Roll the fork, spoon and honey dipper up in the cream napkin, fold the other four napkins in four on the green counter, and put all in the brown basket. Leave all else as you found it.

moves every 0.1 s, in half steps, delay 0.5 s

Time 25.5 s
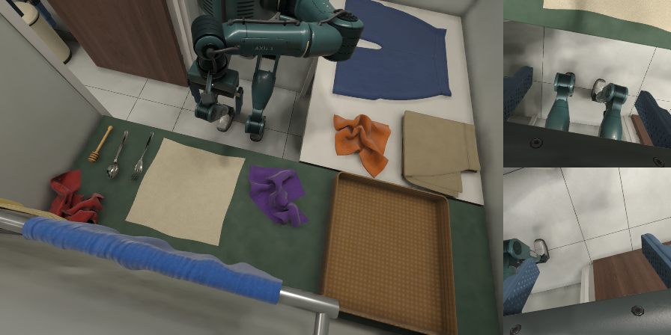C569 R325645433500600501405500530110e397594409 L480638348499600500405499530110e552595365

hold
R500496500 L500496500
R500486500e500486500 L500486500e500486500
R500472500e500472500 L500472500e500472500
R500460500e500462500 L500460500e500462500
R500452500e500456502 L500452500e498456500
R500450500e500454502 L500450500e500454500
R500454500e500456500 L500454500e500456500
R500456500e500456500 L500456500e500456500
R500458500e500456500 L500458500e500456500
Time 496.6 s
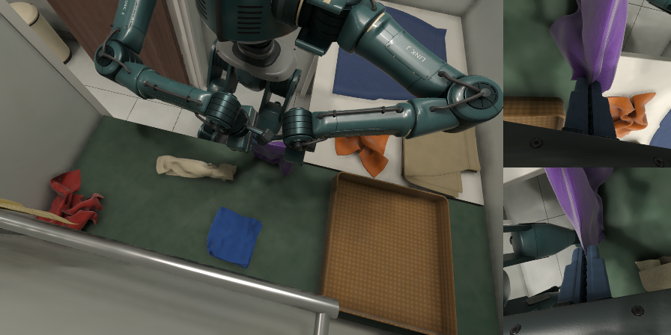C569 R507656327538591517479526406003e423614357 L538655319526595520523474594002e597586312

R482510448496500500500 L484510448
R484512452494502500500 L484512450494500500500e476498484
R486514454494502500500 L486516452492500500500e480496486
R486516454494500500500 L488518454e478500486
R486520454494500500500 L486520456494500500500
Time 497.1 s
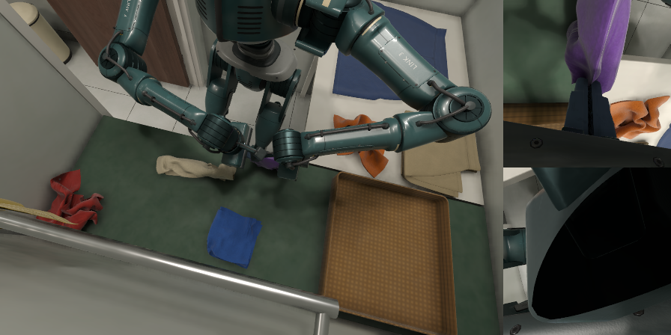C569 R503660316540590515479525406003e424613356 L535660308528594518523475594002e591587307

R488522456492500500500 L488522458494500500500
R488526460492500502500 L488526460494500502500
R488530462494500502500 L488532462494502502500
R488534466494502502500 L490536466494500502500
R490536468494502502500 L490538468494500502500
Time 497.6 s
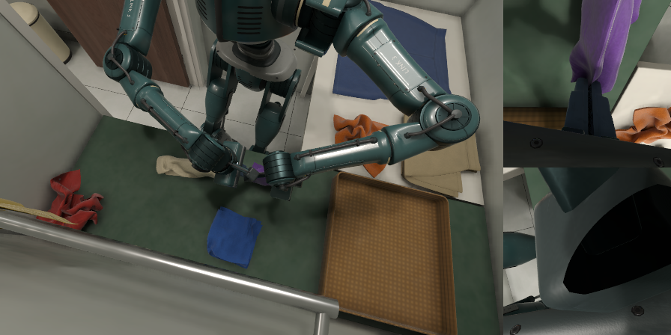C569 R500665304540591511479521405003e429613355 L531664295528595513523480595002e585587303

R492538470494500502500 L492538472494500502500
R492540474494500502500 L494538476494500502500
R494538478494500502500 L494538480494500502500
R494534482494500502500 L494534482494500500500
R496526488 L498528488496500500500
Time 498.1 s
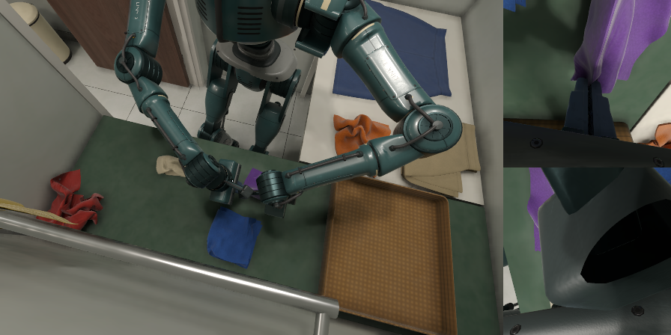C569 R496674294539592505478515404003e435614354 L528673285526596509524485596002e580591300

R496520492 L498520492
R500510496498500500500
L500502500498500500500
hold
hold
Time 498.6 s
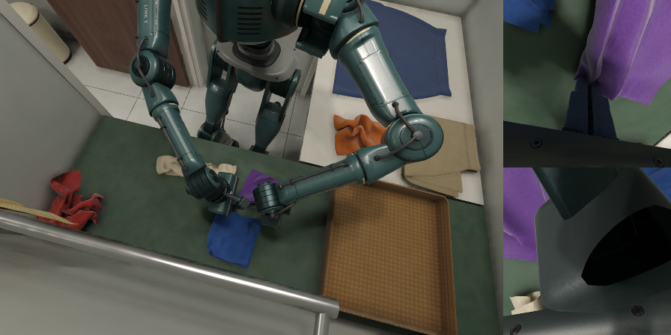C569 R495683289538593501478511403003e443615354 L526682280526597504524490597002e576595299

R498500500500500500507 L500502500500500500510
L500502500500500500508
R500498500 L500500500
hold
hold
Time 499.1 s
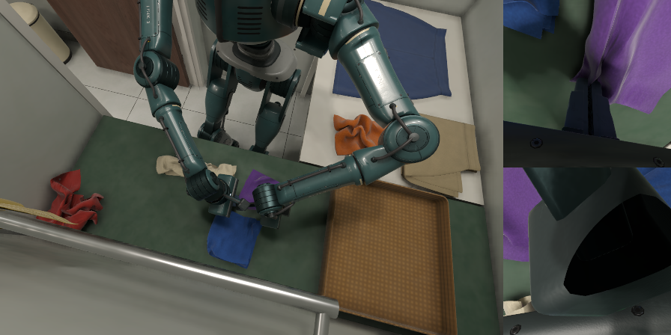C569 R495684288538592501478510403003e444616354 L526683280525597503524491597002e575595299

hold
hold
hold
hold
hold
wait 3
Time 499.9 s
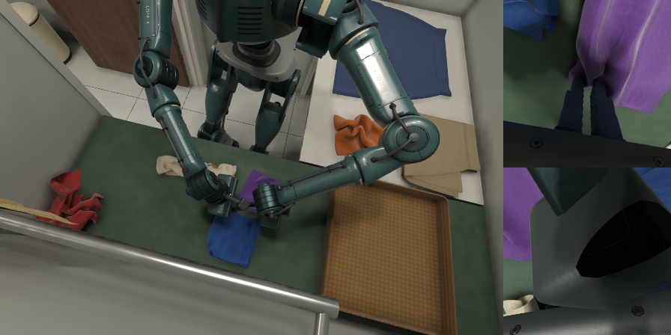C569 R495684288538592501478510403010e444616354 L526683280525597503524491597009e575595299

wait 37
R500500498500500500512 L500500498500500500512
R498498498 L500496496
R498492498500500500510 L498492496500500500515e498490498
R492480498 L496480492
R486470498500500502505 L492470490500500502504
R482466498498502506500 L492466490498502506500
R480460502496502512505 L496464494498502512505
R476458506494502520500e460470494 L496460498496502520500
R474454508492504524504 L494456498494502524504
R474454512492504524500 L496458498492500524500
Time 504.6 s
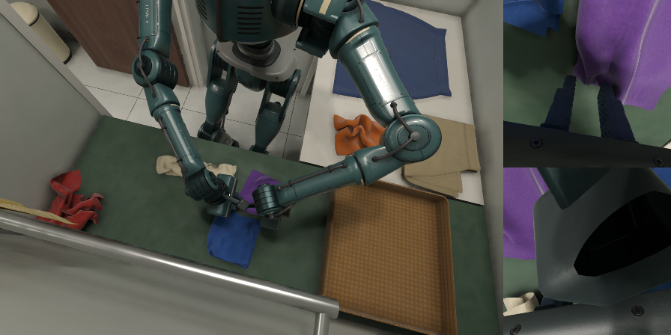C569 R493681288538593501478510403029e441614354 L525680278525597503524491597029e575593299

R474456512494504520500 L498462498494500522500
R480466508496502516500 L500470498496502516500
R486476506498500512500 L498478498498502510500
R494488504
L500498500500500502503
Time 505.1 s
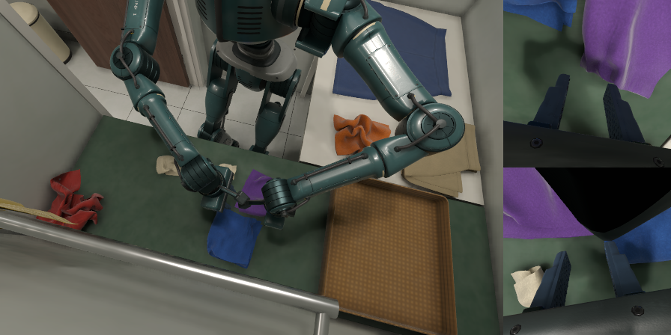C569 R487670289522597494475500403038e431607352 L524669277510600498526499596038e586589304

hold
hold
R500500500 L500500500
hold
hold
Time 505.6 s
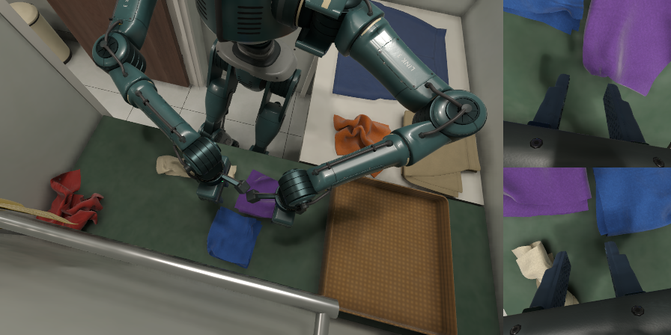C569 R483663291511599491474495404038e428603352 L524663276499600495527505596038e591587307

R494496492494502504500 L496494496494500502500
R488492486488502508500 L492488494490500506497
R482486480482504512500 L488482490484500510500
R476482474476504516497 L486480486478502512500
R472478470474504518500 L484478486476502512500
R470478472474504518500 L482476486478502512500
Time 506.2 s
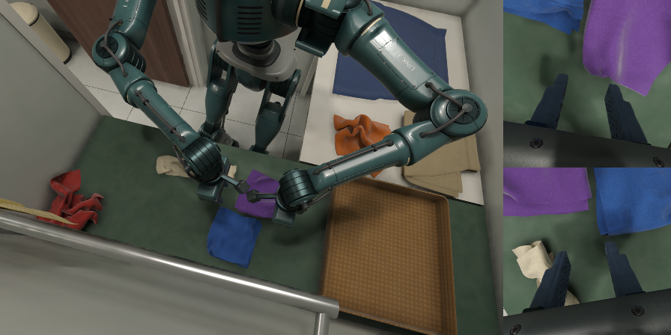C569 R483663290510599490473493404038e428603352 L523663276498600494527507596041e592587307

R470480474474506518500 L480476486478502512497
R470480474476506518500e490476500 L480476486476502512496
R470478474476504518500 L480478486476502512500
R470478476474504518497 L480476486478502512500
R470478478474504518500 L478476486478502512500
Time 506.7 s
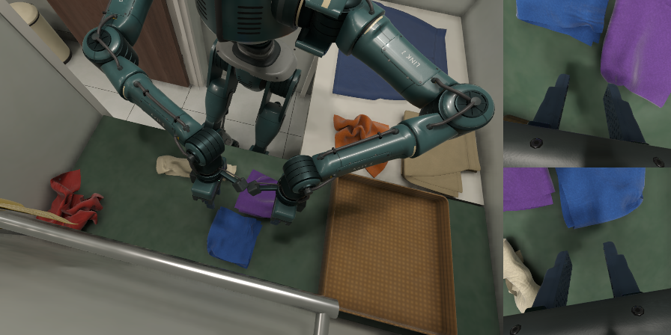C569 R476658283496595469473469409035e425598352 L519657273487596475526527593038e596587310

R468478478474504518500 L478478486478502512497
R468478478476506518500 L478478486478502514500e502494502
R470478480476506516500 L478478486476502512500e502498502
R472476482474504516500 L476478486474502512500e496502498
R468478482472504514497 L476480486474502510500e494506496
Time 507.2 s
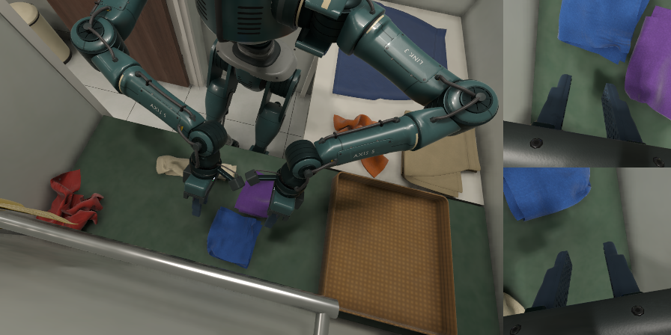C569 R468652276478583448477444421032e422593351 L514650269477586456523549584034e598587312

R468478482472506512500 L474478486472502510500
R468478484472506510500 L474480486472502510497
R470476484470504510500 L474478484470502508500
R468478484470504510500 L474478484470502508500
R468478486470504508500 L470480486470504510500
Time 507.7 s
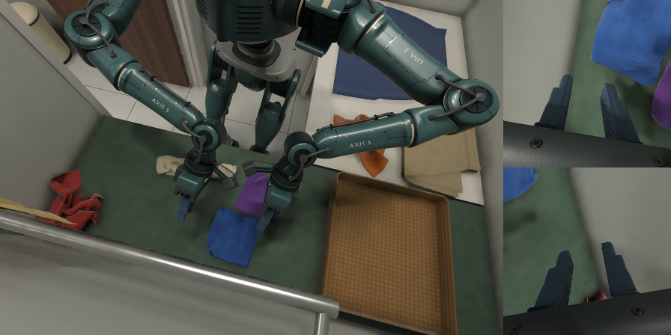C569 R460646271465563431483423438029e421591352 L508644265467571438518570569031e598587312

R466478488470506508500 L470480486470504508500
R466478488470506510500e496500502 L470478488470502508500
R464478488470504510497 L470478488470502508500
R464476490472504510500 L468480488470502508500
R462476494472506508500 L466478488470502510500
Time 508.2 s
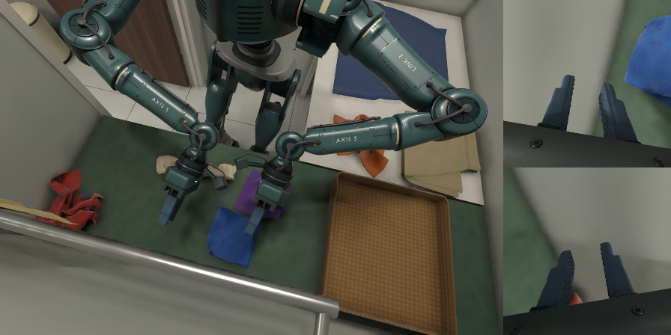C569 R451639267456539419489408462029e418592353 L500639261460548422513587547028e594591309

R462476496470506508500 L466478490470504510500
R462478496470506510500 L466478492470504508497
R460476498470506510500 L464478494470502508497e460516482
R458476502472504508500 L462478494470502508500
R452474504472502508500 L460476496468502508500
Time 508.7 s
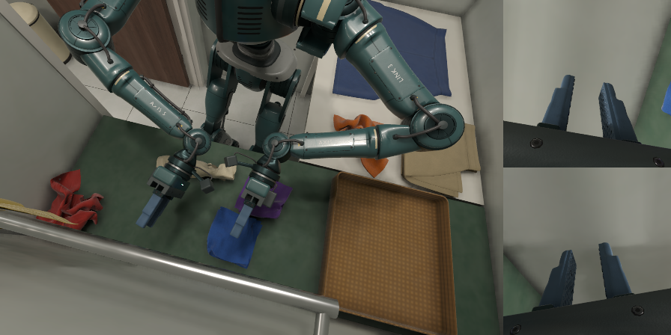C569 R441633264450511414496401490026e417593354 L492633258456521413506598521028e587597305

R450474506474500508500 L458478498470502508500
R448474508474500506500e484498506 L456476500470504508500
R444474511474500506500 L454476502470504506500
R438472513474500506500 L450476502468504506500
R434474515474500506500e466518522 L448476504468502506500
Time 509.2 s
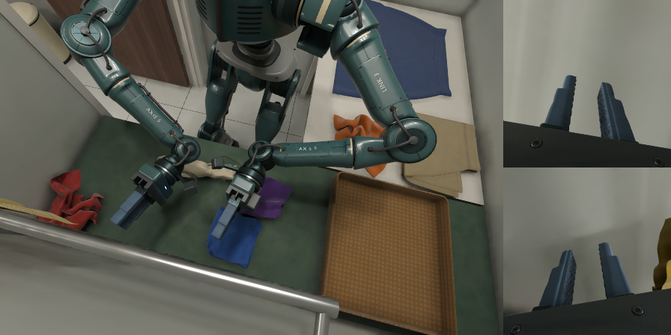C569 R430626264447483417504402517026e414596355 L482627256453493412499600492025e577602301

R434474517474500506500 L448478508470502506500
R430474519474502508500 L446478509470504508500
R430474521474500508500e472518522 L442476509470504508500e434510495
R428478521476500506500e470520528 L442478511472502506500
R426480521480498506500e472512524 L440478513474502504500
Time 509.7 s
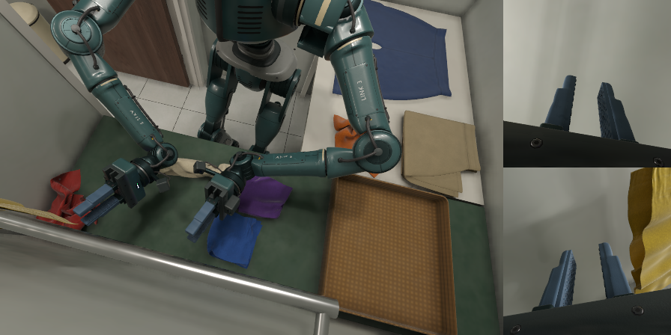C569 R414619267449460424510409541026e407597359 L469620257452465420492593464025e564608298

R424482523480498508500e478502520 L438480513476502504500
R422484523482498508500 L434480515476502506500
R420484523482498508500 L432480517476502506500
R426486523484498506500e484518520 L436484515480500504500
R436488523486498506500e488520518 L444486513484500502500
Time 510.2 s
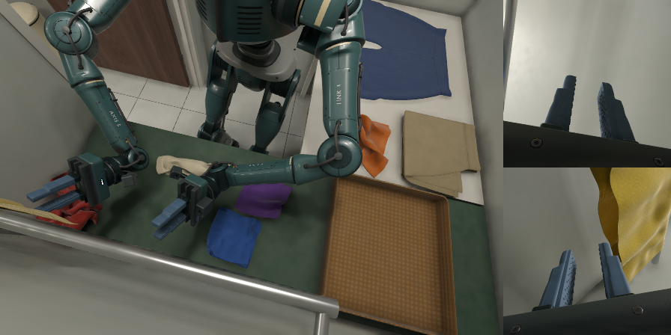C569 R394613272452441435515421560026e400601365 L453614259453442434485579441025e546612298

R450492518490498504500 L458490510488500502500
R466494510492498502500 L472492508490500502500
R482500504 L486498504
hold
L500500500
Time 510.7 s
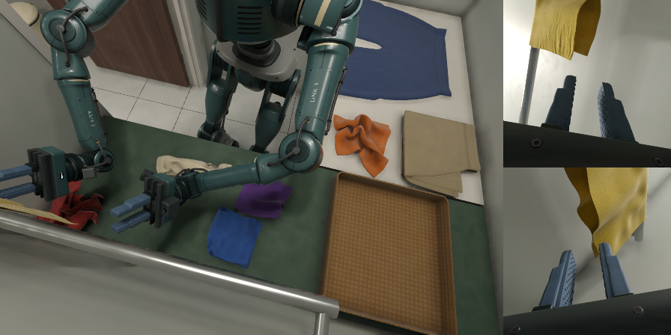C569 R374609278458428444519433572026e395604370 L436609263455428448482565426025e527614301

hold
R500498500
R500496500498500502500 L500494498498500500500
R498494498496500502500 L498488498494502502500
R498490496494500502500 L498482498490502502500
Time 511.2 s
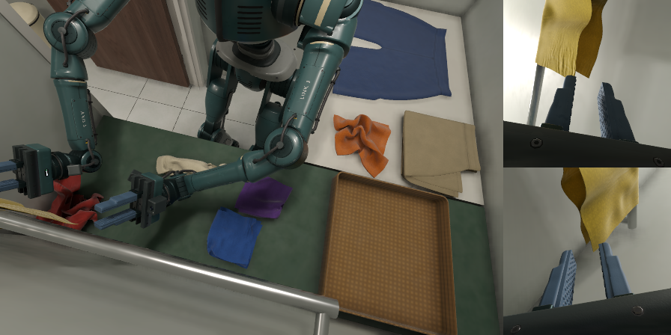C569 R369608279459426447519436574026e395606370 L432608264456425451481561423025e522615303

R498486496492500502500 L496478498490500504500
R496484496490500502500 L496474496488500504500
R496482494490500502500 L496474496488500504500
R496480494494500502500 L498476494490500502500
R496482494496500502500 L498478494
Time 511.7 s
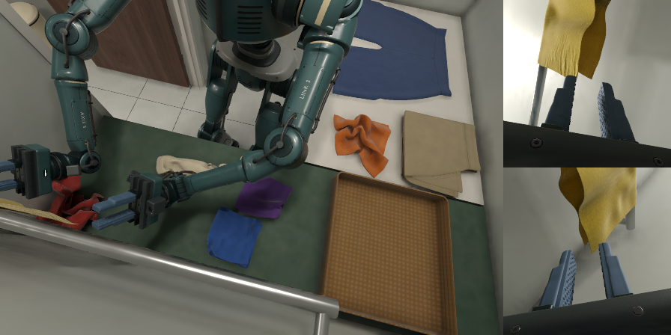C569 R369607279460424449520438576026e397606369 L432606264456423454480558421025e521614303

R494482494 L496480494498500500500
R496484494 L496482494
R496484496 L496488496
R496490498 L498492498
L500496498
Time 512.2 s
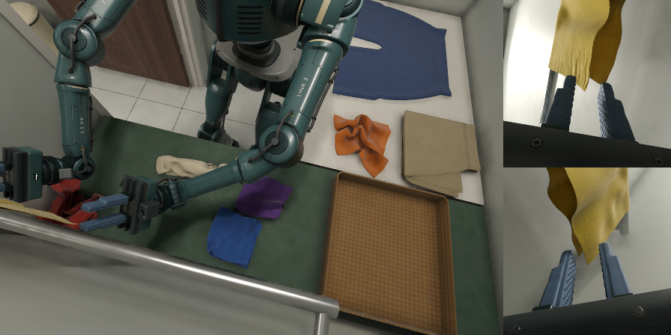C569 R368602278462420454521444580026e401607366 L431600262458418461479550416025e519612303

hold
hold
hold
L500500500
hold
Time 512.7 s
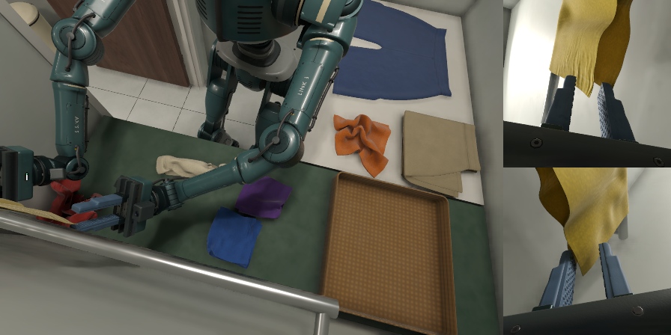C569 R367599277462420454521444580026e401606366 L430596261458418461479550416025e518610302

hold
R500498500 L500498500
R500496500 L500496500
R498494500 L500492498
R498494500 L500490498
R498494500 L500490498
R498494502 L498490498
R498494502 L498492498
R500494500 L500492498
R500496500 L500494498
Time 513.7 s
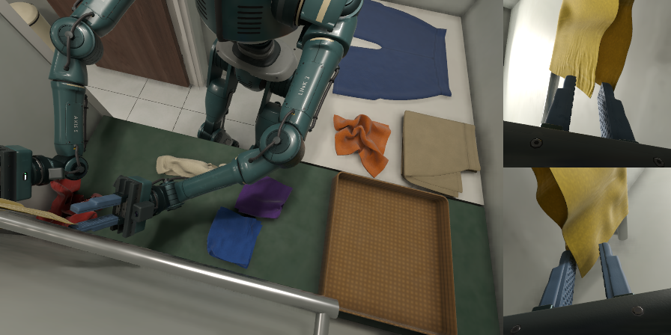C569 R367598277462420454521444580026e400605366 L430595261458418461479550416025e519609302

R498498500
R498498500
hold
L500498500
hold
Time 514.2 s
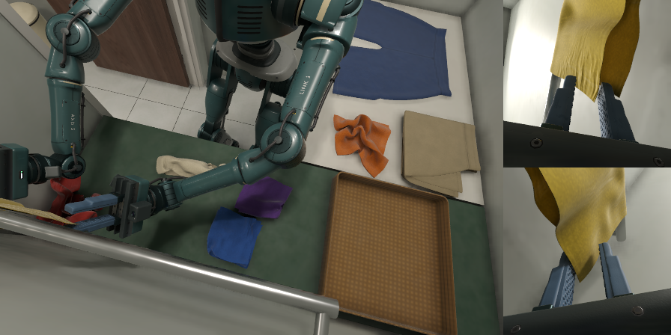C569 R366596277462420454521444580026e399604367 L430593261458418461479550416025e519608301

L500500500
hold
hold
R500500500500500498474 L500500500500500502475
hold
